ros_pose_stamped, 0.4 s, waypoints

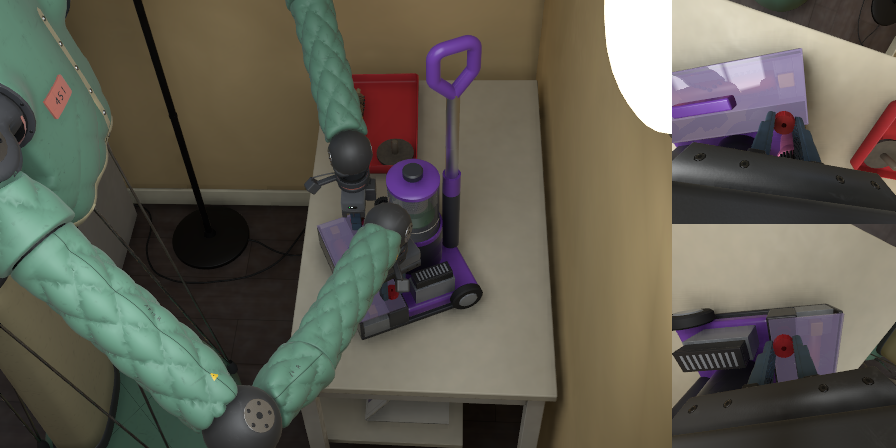R 666 -58 90, -1 0 -100, -88 -47 0, 25. L 598 129 89, 0 0 -100, 5 100 0, 25. Base. Camera 692 -1118 1652, -7 62 -78, 100 1 -8
right_pose: {position: {x: 0.6661, y: -0.0583, z: 0.0904}, orientation: {x: 0.857, y: -0.516, z: -0.003, w: 0.000}}
right_gripper: {position: 0.0249}
left_pose: {position: {x: 0.5985, y: 0.1294, z: 0.0895}, orientation: {x: -0.023, y: -1.000, z: 0.000, w: 0.000}}
left_gripper: {position: 0.0249}
base: {forward: 0.0000, left: 0.0000, turn_left: 0.000}

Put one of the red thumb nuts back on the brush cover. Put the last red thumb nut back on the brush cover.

right_pose: {position: {x: 0.6670, y: -0.0587, z: 0.0900}, orientation: {x: 0.857, y: -0.516, z: -0.001, w: 0.000}}
right_gripper: {position: 0.0359}
left_pose: {position: {x: 0.5984, y: 0.1290, z: 0.0891}, orientation: {x: -0.023, y: -1.000, z: 0.001, w: 0.001}}
left_gripper: {position: 0.0359}
base: {forward: 0.0000, left: 0.0001, turn_left: 0.001}
